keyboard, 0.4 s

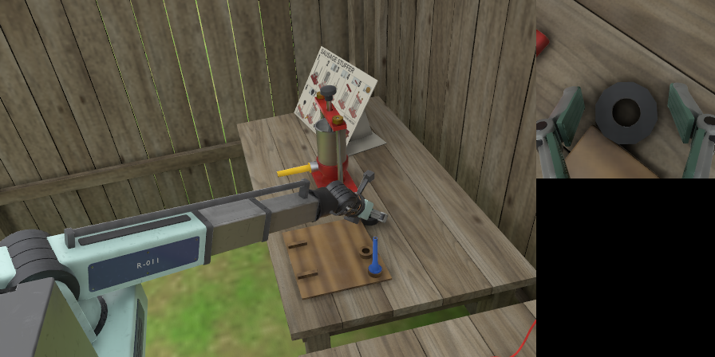R 193 923 1073, 46 72 52, 75 0 -66, 76. Base. Camera 936, -7 57 81, 99 13 0

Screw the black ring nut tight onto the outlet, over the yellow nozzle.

> x45
